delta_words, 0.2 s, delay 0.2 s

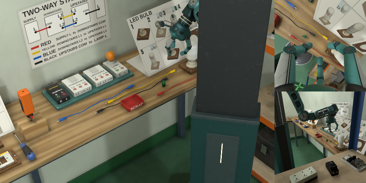R 113 1076 1708, -20 97 16, 75 5 66, 51, tips 0 -34 153, 29 17 152, -29 17 152. Base. Camera 1240, -4 61 79, 100 6 0

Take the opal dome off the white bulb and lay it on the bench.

R right 61 up 26 away 62 tipaway 17 tipright 3 open 16t500490500i509505500m491505500 B500500500
